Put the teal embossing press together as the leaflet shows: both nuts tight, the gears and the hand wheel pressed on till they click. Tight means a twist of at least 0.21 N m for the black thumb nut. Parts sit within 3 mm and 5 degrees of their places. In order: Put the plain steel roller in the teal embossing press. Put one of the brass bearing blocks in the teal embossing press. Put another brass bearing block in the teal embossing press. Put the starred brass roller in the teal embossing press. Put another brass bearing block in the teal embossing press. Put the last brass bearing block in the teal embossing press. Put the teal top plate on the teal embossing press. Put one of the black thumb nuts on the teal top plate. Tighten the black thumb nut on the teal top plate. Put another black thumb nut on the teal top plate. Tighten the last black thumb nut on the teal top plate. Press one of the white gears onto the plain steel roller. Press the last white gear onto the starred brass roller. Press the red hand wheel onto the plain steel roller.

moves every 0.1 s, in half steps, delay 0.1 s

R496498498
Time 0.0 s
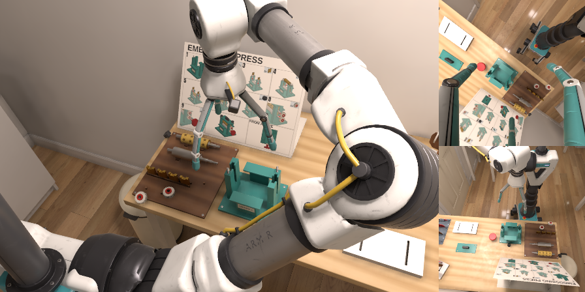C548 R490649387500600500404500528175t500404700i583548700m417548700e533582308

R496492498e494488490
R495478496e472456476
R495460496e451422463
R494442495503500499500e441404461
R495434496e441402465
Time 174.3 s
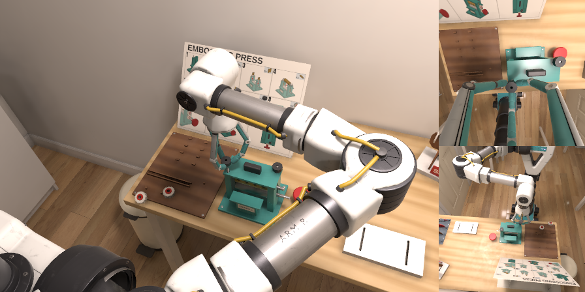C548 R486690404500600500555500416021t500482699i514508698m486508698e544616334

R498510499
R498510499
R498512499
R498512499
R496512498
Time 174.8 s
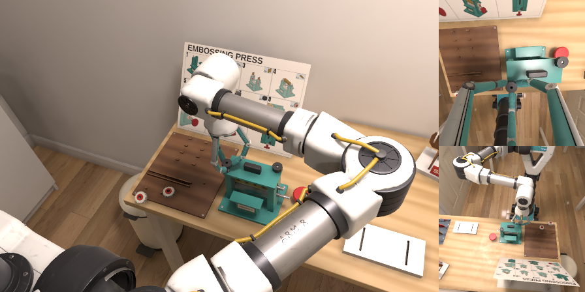C548 R486693404500600500555500416021t500482699i514508698m486508698e545618334

R496510498
R496510498
R498498499
hold
hold
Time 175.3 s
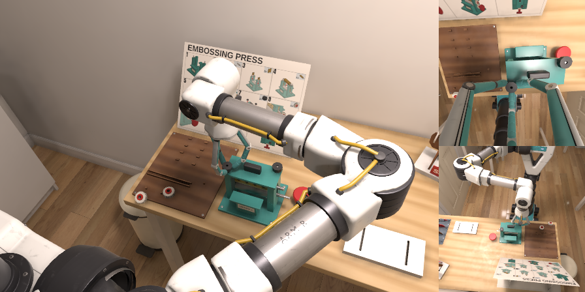C548 R486695404500600500555500416021t500482699i514508698m485508698e545619334

hold
hold
hold
R496492498
R496488498
hold
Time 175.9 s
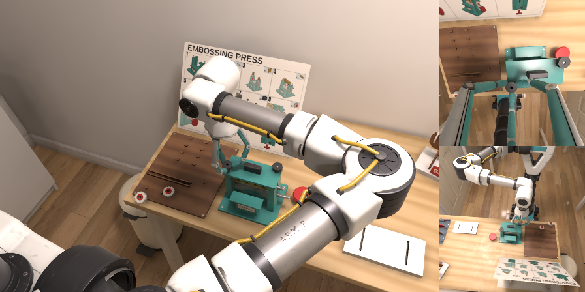C548 R486694404500600500555500416021t500482699i514508698m486508698e545618334

hold
R498496499
hold
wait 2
Ri487490495m513490494
R496500500
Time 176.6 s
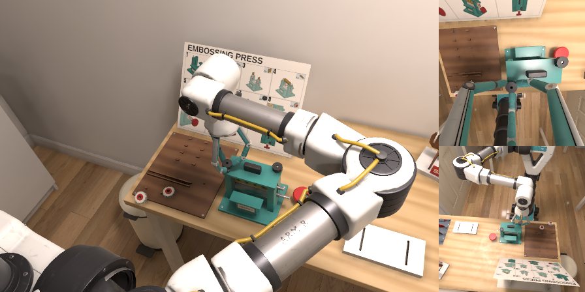C548 R486693404500600500555500416021t500482699i514508698m485508698e545618334

hold
hold
R496498500
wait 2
R498498499
R499502497
R499506497
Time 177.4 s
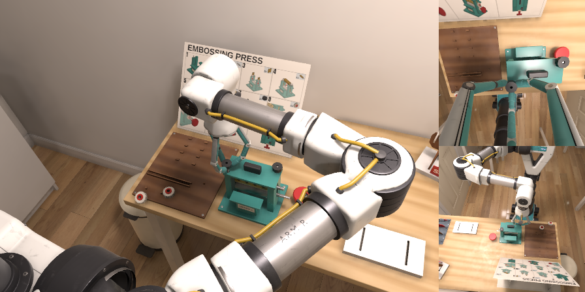C548 R486693404500600500555500416021t500482699i515508698m486508698e545618334

R499510497
R498512499
R498512499
R496512498
R496510498
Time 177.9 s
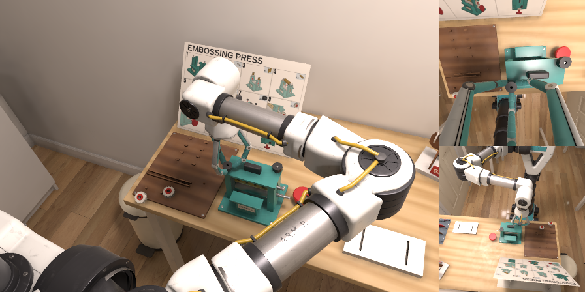C548 R486696404500600500555500416021t500482699i515508698m486508698e545620334

R496508498
R498504499
hold
R498498499
hold
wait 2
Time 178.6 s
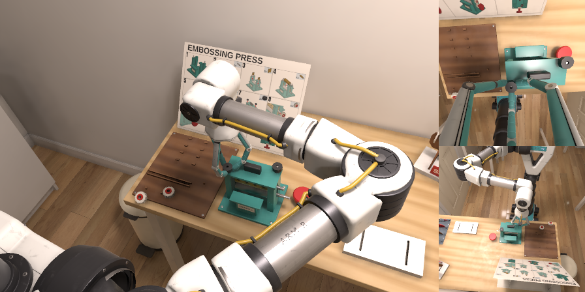C548 R486697404500600500555500416021t500481699i514507698m485507698e545620334

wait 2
R497498501500548500500
R497498501500596500500
R497500501500632500500t500513496i487492495m512491495e501498498
R497500501501644498500
R497498501501646498500
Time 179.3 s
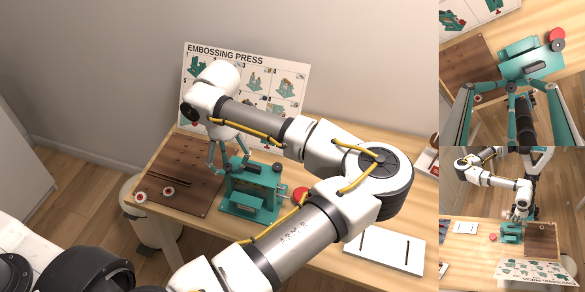C548 R486697404500600500503500400021t500482699i514508698m485508698e545620334

R498498499501646498500e501496498
R498500499500646500500
R500500500500646500500
R500500500500648500500e502494496
R500498500501648498500
